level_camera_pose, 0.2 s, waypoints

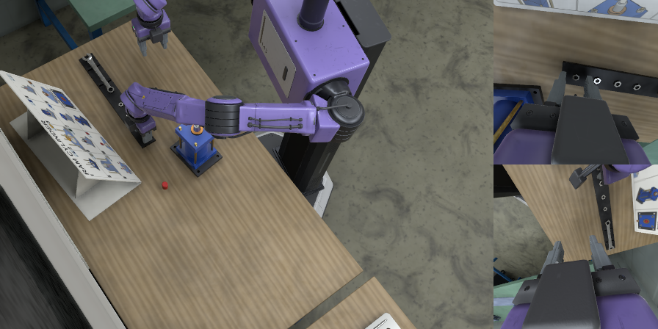R -144 1425 1001, 0 100 0, -89 0 -45, 52. L -178 1653 837, 1 100 0, -59 0 81, 37. Base. Camera 1688, 8 91 41, 100 -9 0
R464856500500600500411500455052 L456913459501600500441500581037 B500500500

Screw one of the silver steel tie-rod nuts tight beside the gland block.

L455917459500600500441500581037
